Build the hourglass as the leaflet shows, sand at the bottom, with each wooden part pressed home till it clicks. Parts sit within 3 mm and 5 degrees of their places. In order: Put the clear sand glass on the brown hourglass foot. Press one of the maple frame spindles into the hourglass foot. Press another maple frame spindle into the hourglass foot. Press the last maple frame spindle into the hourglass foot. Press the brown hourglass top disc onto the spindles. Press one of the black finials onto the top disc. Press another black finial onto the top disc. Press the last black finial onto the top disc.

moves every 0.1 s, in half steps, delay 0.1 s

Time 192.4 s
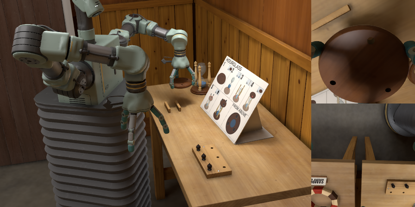C526 R480652515500600500529500596142t500418647i571541647m429541647e413573504 L525695741500600500477500597115t500567647i557468647m444468647e462625770

L583404601500534500500
L584414607500534500500
L586432615500534500500
L585454622502534499500
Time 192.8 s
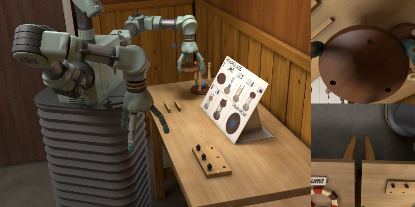C526 R480651515500600500529500596142t500418647i571541647m429541647e413573504 L538682757500600500495500600115t500567647i557468647m444468647e469625768

L579480623502532499500
L572500618502530499500
L556512595502524499500
L539514568502518499500
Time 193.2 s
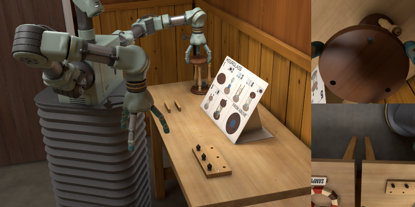C526 R480651515500600500529500596142t500418647i571541647m429541647e413573504 L550681775500600499510501599115t500567647i557468647m444468647e481629764

L520510539
hold
L501498506
hold
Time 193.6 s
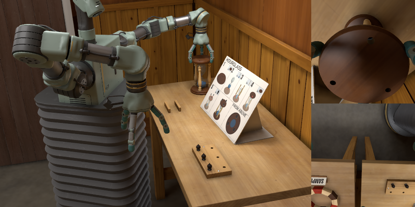C526 R480651515500600500529500596142t500418647i571541647m429541647e413573504 L553682780500600500515500599115t500567647i557468647m444468647e485630763

hold
hold
L497498499
L497502499
L498506496
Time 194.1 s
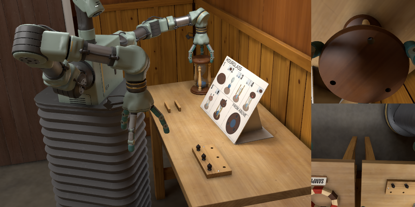C526 R480651515500600500529500596142t500418647i571541647m429541647e413573504 L553682780500600500515500599115t500567647i557468647m444468647e485630763

L498508496
L498510496
L498512496
L496512497
